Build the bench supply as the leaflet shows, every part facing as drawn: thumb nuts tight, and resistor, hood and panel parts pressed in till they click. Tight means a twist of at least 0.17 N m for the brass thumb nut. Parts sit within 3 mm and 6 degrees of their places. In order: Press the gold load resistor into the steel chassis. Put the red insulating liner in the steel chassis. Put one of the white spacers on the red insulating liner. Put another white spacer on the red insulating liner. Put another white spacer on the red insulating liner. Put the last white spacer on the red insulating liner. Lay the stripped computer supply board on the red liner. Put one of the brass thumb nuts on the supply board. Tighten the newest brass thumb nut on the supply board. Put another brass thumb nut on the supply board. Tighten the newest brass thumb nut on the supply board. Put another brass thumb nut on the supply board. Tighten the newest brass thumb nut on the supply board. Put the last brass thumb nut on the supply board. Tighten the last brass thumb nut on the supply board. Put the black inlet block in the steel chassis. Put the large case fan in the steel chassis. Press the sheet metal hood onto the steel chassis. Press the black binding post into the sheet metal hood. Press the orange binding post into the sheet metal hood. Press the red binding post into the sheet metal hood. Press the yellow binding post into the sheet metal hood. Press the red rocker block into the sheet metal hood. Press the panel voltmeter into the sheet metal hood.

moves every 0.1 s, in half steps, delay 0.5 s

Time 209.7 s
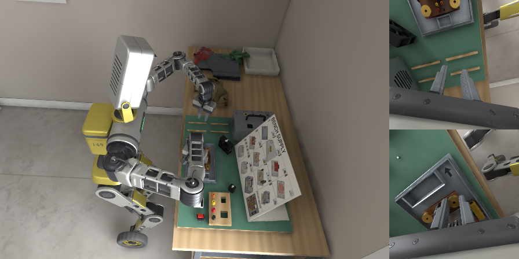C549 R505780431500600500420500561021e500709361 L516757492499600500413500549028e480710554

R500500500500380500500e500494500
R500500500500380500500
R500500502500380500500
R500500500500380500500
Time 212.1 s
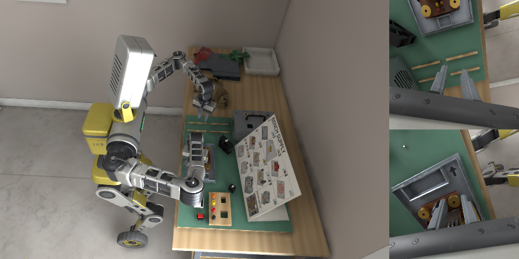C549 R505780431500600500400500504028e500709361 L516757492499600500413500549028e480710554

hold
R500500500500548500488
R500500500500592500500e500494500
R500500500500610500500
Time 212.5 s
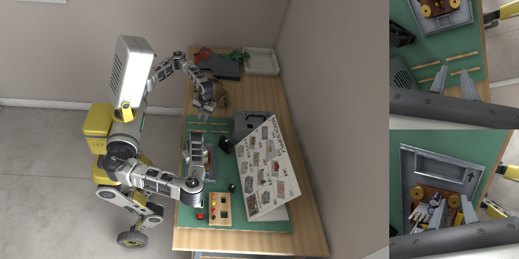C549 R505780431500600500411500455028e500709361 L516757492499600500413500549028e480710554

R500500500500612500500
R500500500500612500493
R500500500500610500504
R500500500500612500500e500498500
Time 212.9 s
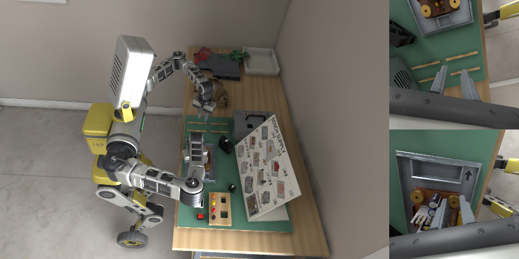C549 R505780431500600500401500487022e500709361 L516757492499600500413500549028e480710554

R500500500500596500510
R500500500500516500506
R500500500500430500500
R500500500500388500500
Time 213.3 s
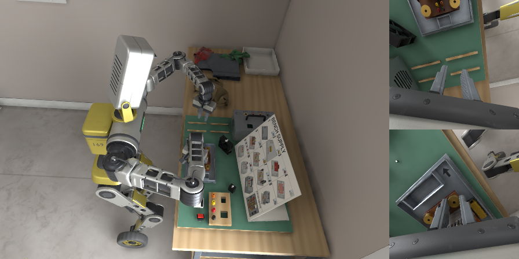C549 R505780431500600500423500564022e500710361 L516757492499600500413500549028e480710554

R500500500500380500500
R500500500500380500500e500492502
R500500500500378500500
R500500500500378500500
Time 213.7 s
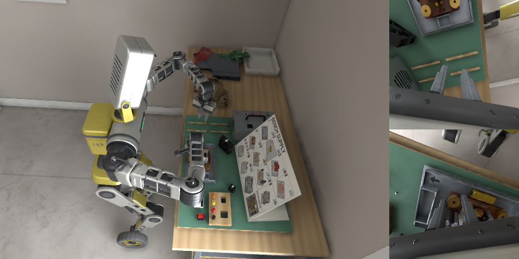C549 R505780431500600500433500574028e500709361 L516757492499600500413500549028e480710554

R500500500500396500488
R500500500500480500500
R500500500500568500500
R500500500500612500500
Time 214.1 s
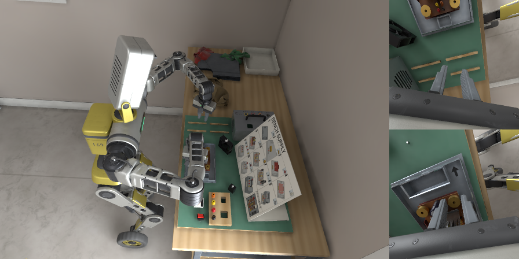C549 R505780431500600500400500494028e500709361 L516758492499600500413500549028e480710554

R500500500500620500500e500494500
R500500500500620500494
R500500500500620500500
R500498500500622500500
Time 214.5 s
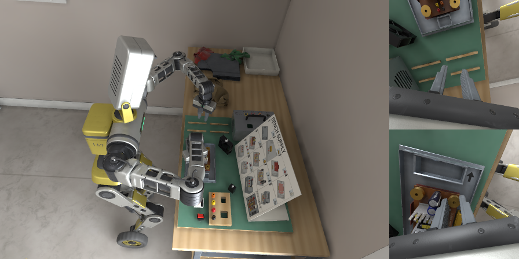C549 R505780431500600500403500476022e500709361 L516757492500600500413500549028e480710554

R500498500500604500510
R500498500500522500506
R500500500500432500500
R500502500500388500500e500492500
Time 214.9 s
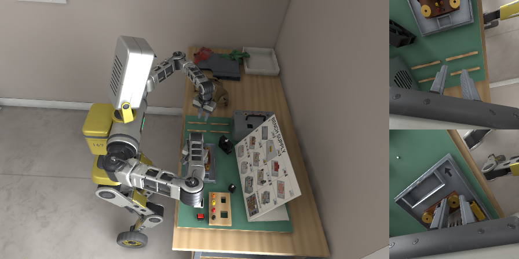C549 R505780431500600500420500560022e500709361 L516757492499600500413500549028e480710554

R500500500500380500500
R500500500500380500500
R500500500500380500500
R500500500500380500500
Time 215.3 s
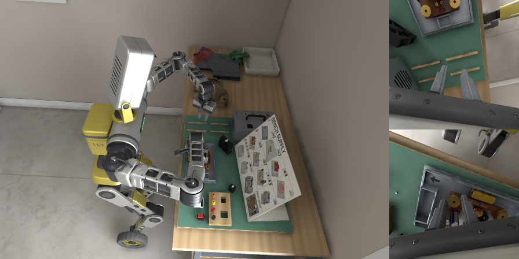C549 R505780431500600500433500574028e500710361 L516757492499600500413500549028e480710554

R500500500498396500489
R500500500500478500500
R500500500500568500500e500494500
R500500500500612500500
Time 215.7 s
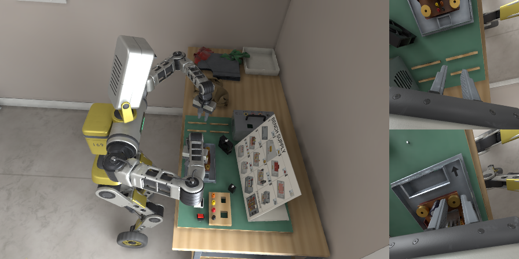C549 R505780431500600500400500495028e500709361 L516757492499600500413500549028e480710554

R500500500500620500495
R500500500500620500500
R500500500500620500500
R500500502500620500500
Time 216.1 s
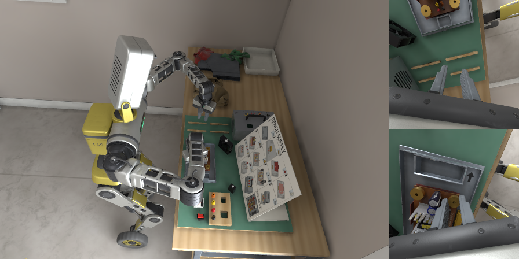C549 R505780431500600500403500476021e500709361 L516757492499600500413500549028e480710554

R500500502502604500510e500494502
R500500500502522500507
R500500500500432500500
R500500500498388500500
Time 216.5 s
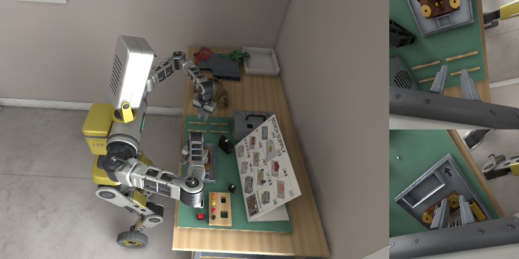C549 R505780431500600500421500561021e500709361 L516757492499600500413500549028e480710554

R500500500500380500500
R500500500500380500500
R500500500500380500500
R500500500500378500500
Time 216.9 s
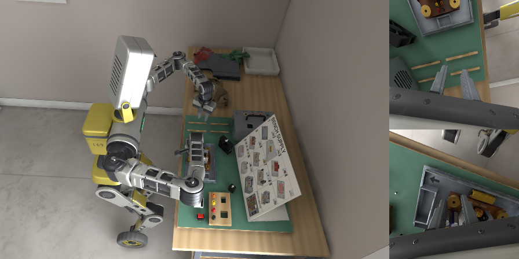C549 R505780431500600500433500574028e500709361 L516757492499600500413500549028e480710554

R500500500500396500489e500494500
R500500500500480500500
R500500500500568500500
R500500500500612500500
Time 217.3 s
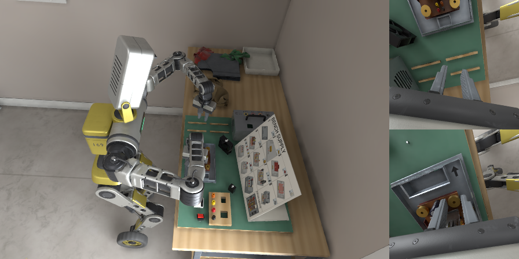C549 R505780431500600500400500495028e500709361 L516757492499600500413500549028e480710554

R500500500500620500495
R500500500500620500500e500496500
R500500500500620500500
R500500500500620500500
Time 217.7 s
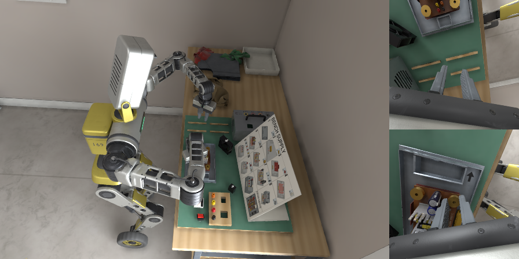C549 R505780431500600500403500476021e500709361 L516757492499600500413500549028e480710554

R500498500500604500510
R500498500500522500507
R500500500500432500500
R500502500500388500500
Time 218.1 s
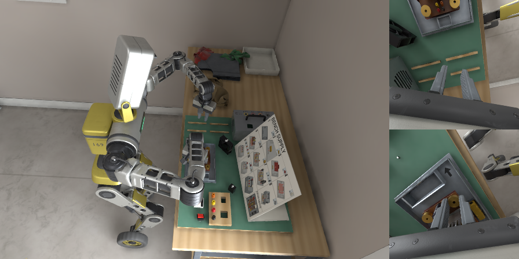C549 R505780431500600500420500561021e500709361 L516757492499600500413500549028e480710554

R500500500500380500500e500494500
R500500500500380500500
R500500500500380500500
R500500500500380500500
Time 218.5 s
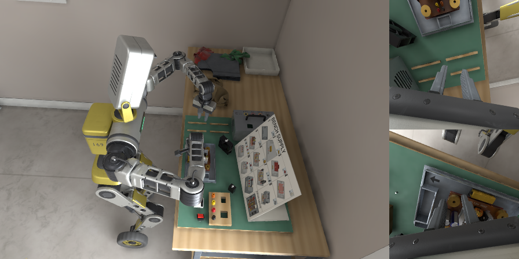C549 R505780431500600500433500574028e500710361 L516757492499600500413500549028e480710554

R500500500500394500489
R500500500500474500500e500492502
R500500500500562500500
R500500500500604500500
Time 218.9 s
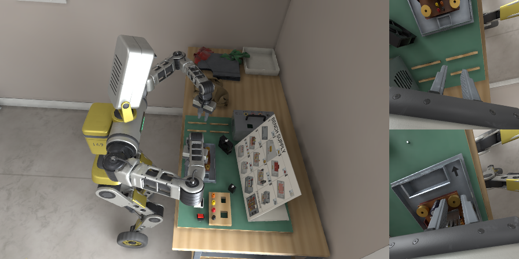C549 R505780431500600500400500495028e500709361 L516757492499600500413500549028e480710554

R500500500500610500494
R500500500500612500500
R500500500500612500500
R500500500500612500500
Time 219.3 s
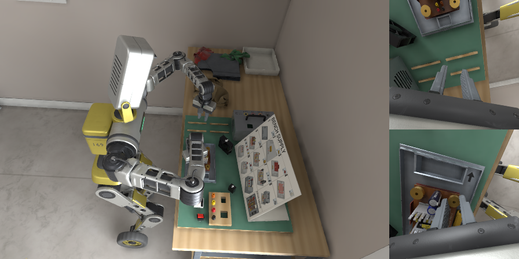C549 R505780431500600500404500474022e500708361 L516758492499600500413500549028e480710554

R500500500500604500500
R500500500500564500500e500496500
R500500500500524500500
hold
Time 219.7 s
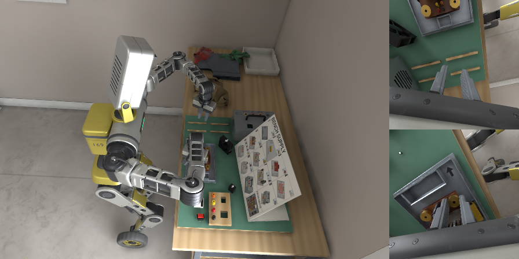C549 R505780431500600500415500553022e500709361 L516757492499600500413500549028e480710554

hold
R500500500500454500510
R500500500500408500506
R500500500500390500500
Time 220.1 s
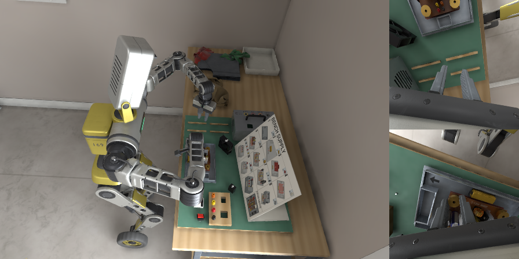C549 R505780431500600500451500587022e500709361 L516757492499600500413500549028e480710554

R500500500500388500500
R500500500500388500500e500494500
R500500500500388500500
R500500500500388500500
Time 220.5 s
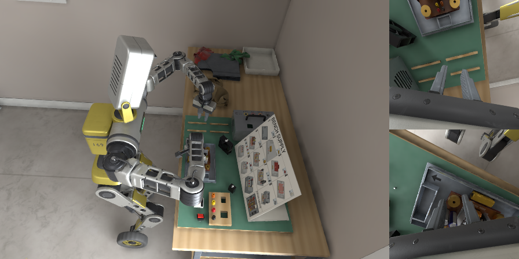C549 R505780431500600500426500567028e500709361 L516757492499600500413500549028e480710554

R500500500500404500489
R500500500500484500500
R500500500500570500500
R500500500500614500500e500496500
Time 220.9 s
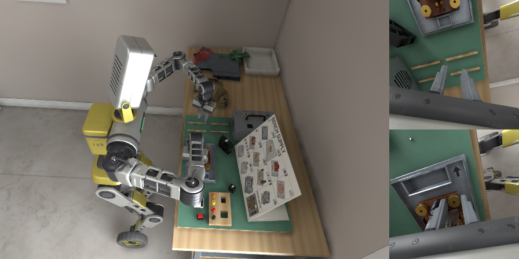C549 R505780431500600500400500490028e500709361 L516757492499600500413500549028e480710554

R500500500500622500493
R500500500500620500504
R500500500500620500500
R500500500500620500500
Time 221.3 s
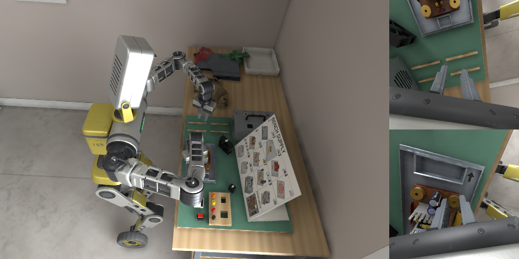C549 R505780431500600500403500476022e500709361 L516757492499600500413500549028e480710554

R500500500500604500510e500496500
R500500500500522500506
R500500502500432500500
R500500500500388500500
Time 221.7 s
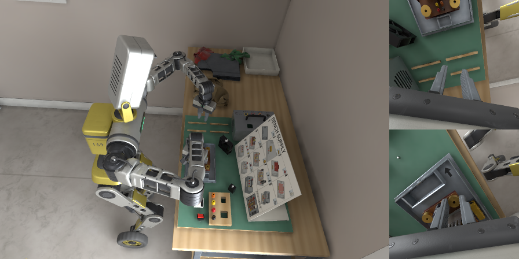C549 R505780431500600500420500561022e500709361 L516757492499600500413500549028e480710554

R500500500500380500500
R500500500500380500500
R500500500500380500500
R500500500500380500500e500492502
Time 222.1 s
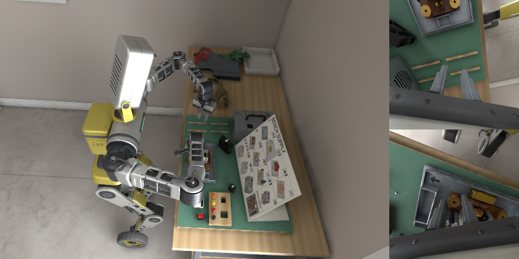C549 R505780431500600500433500574028e500709361 L516757492499600500413500549028e480710554

R500500500500396500488
R500498500500478500500
R500498500500568500500
R500498500500612500500
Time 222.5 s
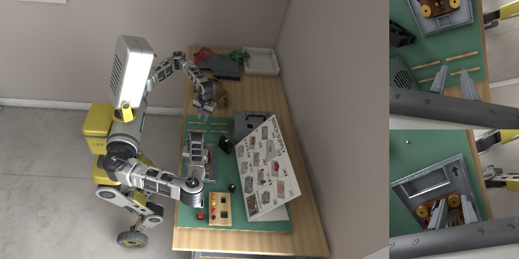C549 R505780431500600500400500495028e500709361 L516757492499600500413500549028e480710554

R500498500500620500500
R500498500500620500494e500498500
R500498500500620500500
R500498500500620500500
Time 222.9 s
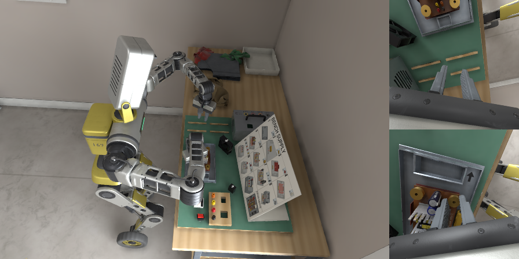C549 R505780431500600500403500476022e500709361 L516757492499600500413500549028e480710554

R500498500500604500510
R500498500500522500506
R498500500500432500500e500494500
R498502500500388500500
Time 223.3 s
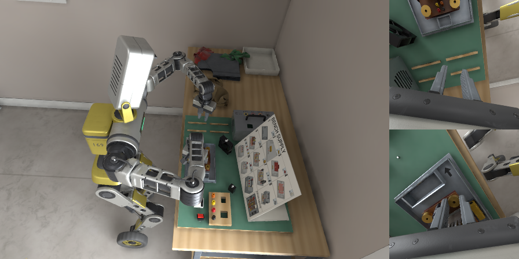C549 R505780431500600500420500560022e500709361 L516757492499600500413500549028e480710554

R500500500500380500500
R500500500500380500500
R500500500500380500500
R500500500500380500500
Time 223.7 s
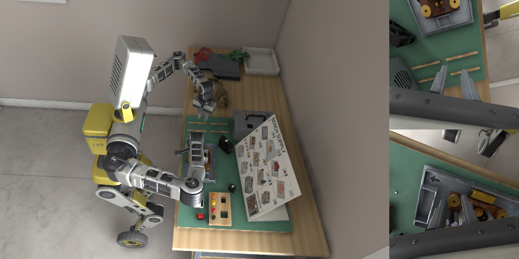C549 R505780431500600500433500574028e500709361 L516757492499600500413500549028e480710554

R500500500500396500489e500490502
R500500500500478500500
R500500500500568500500
R500500500500612500500
